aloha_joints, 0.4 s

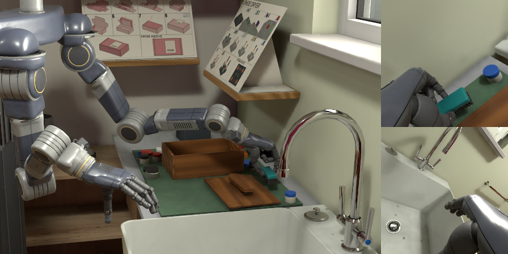R joints -87 12 139 130 36 -83 -47, 385 -327 990, 34 0 -94, 94 1 34, 96, tips 15 -12 123, 21 106 124, 4 106 125, -13 107 122, -28 104 102. L joints 23 38 -41 68 -6 -55 40, 680 242 910, 25 8 -97, -92 -28 -26, 14, tips 15 -26 124, 15 -66 125, 7 -43 70, -10 -40 62, -21 -40 56. Torso joints 646. Base. Camera 721 -1602 1557, -15 95 -27, 99 16 1
[0.408, 0.668, -0.718, 1.188, -0.112, -0.953, 0.693, 0.14, 0.015, -0.026, 0.124, 0.015, -0.066, 0.125, 0.007, -0.043, 0.070, -0.010, -0.040, 0.062, -0.021, -0.040, 0.056, -1.522, 0.204, 2.419, 2.267, 0.630, -1.451, -0.816, 1.00, 0.015, -0.012, 0.123, 0.021, 0.106, 0.124, 0.004, 0.106, 0.125, -0.013, 0.107, 0.122, -0.028, 0.104, 0.102, 0.646, 0.000, 0.000, 0.000]

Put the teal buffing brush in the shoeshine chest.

[0.714, 0.560, -0.768, 1.491, 0.314, -0.989, 0.104, 0.00, 0.016, -0.039, 0.121, 0.017, -0.053, 0.121, 0.007, -0.043, 0.066, -0.010, -0.041, 0.058, -0.021, -0.040, 0.053, -1.523, 0.203, 2.418, 2.267, 0.628, -1.449, -0.815, 1.00, 0.015, -0.012, 0.123, 0.021, 0.106, 0.124, 0.004, 0.106, 0.125, -0.013, 0.107, 0.122, -0.028, 0.104, 0.102, 0.646, 0.000, 0.000, 0.000]
